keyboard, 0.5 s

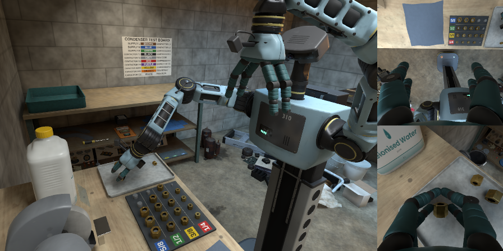R -256 533 761, -60 79 14, 22 0 98, 0, tips 19 -5 130, 19 8 131, -19 23 131, -19 -21 131. L 152 128 478, 0 100 0, -52 0 86, 112, tips 19 66 131, 19 -66 131, -19 -66 131, -19 66 131. Base. Camera 581, 2 38 92, 100 -5 0

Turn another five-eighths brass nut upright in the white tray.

R> d18 s8 i8 e9 j20 L> s1
